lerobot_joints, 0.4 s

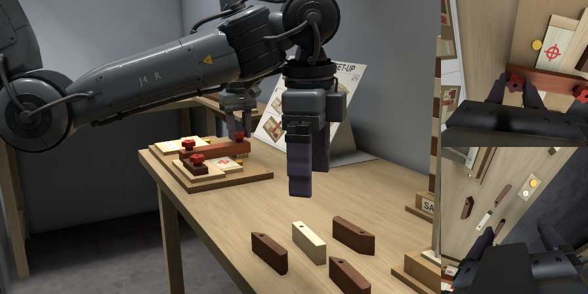R joints 12 -4 -27 97 6 -110 22, 451 -49 999, 0 0 -100, 0 -100 0, 94. L joints -25 99 -59 105 -6 -7 -130, 91 569 884, 0 0 -100, -71 -70 0, 36. Torso joints 755. Base. Camera 610 -675 1222, -41 87 -27, 91 41 -6
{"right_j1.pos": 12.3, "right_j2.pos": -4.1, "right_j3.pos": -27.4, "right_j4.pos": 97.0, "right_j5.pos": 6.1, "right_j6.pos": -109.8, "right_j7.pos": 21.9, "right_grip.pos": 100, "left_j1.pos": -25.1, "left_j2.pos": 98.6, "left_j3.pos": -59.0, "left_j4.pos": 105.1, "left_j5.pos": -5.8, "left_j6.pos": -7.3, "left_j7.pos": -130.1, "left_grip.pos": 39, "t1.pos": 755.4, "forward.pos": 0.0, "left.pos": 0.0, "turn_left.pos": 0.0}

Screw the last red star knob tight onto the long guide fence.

{"right_j1.pos": 12.3, "right_j2.pos": -4.1, "right_j3.pos": -27.4, "right_j4.pos": 97.0, "right_j5.pos": 6.1, "right_j6.pos": -109.9, "right_j7.pos": 21.9, "right_grip.pos": 100, "left_j1.pos": -26.1, "left_j2.pos": 98.5, "left_j3.pos": -58.1, "left_j4.pos": 105.0, "left_j5.pos": -5.7, "left_j6.pos": -7.3, "left_j7.pos": -144.6, "left_grip.pos": 52, "t1.pos": 755.3, "forward.pos": 0.0, "left.pos": 0.2, "turn_left.pos": 0.0}
